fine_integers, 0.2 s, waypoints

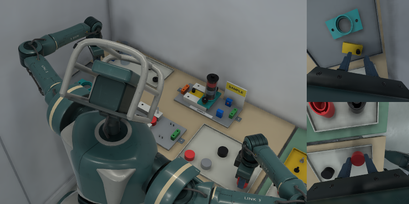R 370 -274 40, -1 -1 -100, -98 -21 1, 38. L 412 545 76, -1 2 -100, 41 91 1, 38. Base. Camera -383 -516 1192, 51 46 -72, 68 -74 1
36969,-27431,3961,24391,-19669,-26,3807,41204,54453,7614,-6604,-30628,-219,3777,0,0,0

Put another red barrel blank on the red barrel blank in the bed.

36956,-25665,5752,24626,-19246,-96,2919,41205,54459,7610,-6603,-30628,-219,3777,-1,0,0
